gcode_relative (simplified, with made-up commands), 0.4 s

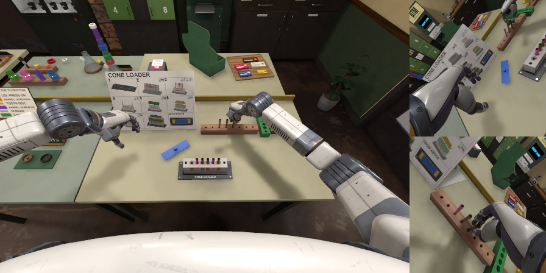R 647 -139 86, 0 0 -100, 93 36 0, 6, tips 15 36 125, 24 57 125, 6 57 126, -10 40 66, -21 39 60. L 464 267 216, 0 0 -100, -91 41 0, 59, tips 15 -9 124, 24 -84 126, 6 -84 125, -10 -40 66, -22 -39 60. Base. Head 0 55. Camera 122 0 706, 57 0 -82, 0 -100 0

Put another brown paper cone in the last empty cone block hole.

T1 G91 G1 X-0.1 Y-0.1 Z13.0 A0.0 B0.0 C0.0 S0.0
T1 M100 (thumb) 0.1 5.2 -1.4
T1 M100 (index) -0.6 -2.2 -0.4
T1 M100 (middle) 0.1 -1.7 -1.4
T1 M100 (ring) 0.0 1.1 -0.9
T2 G91 G1 X0.0 Y0.0 Z0.0 A0.0 B0.0 C0.0 S59.9
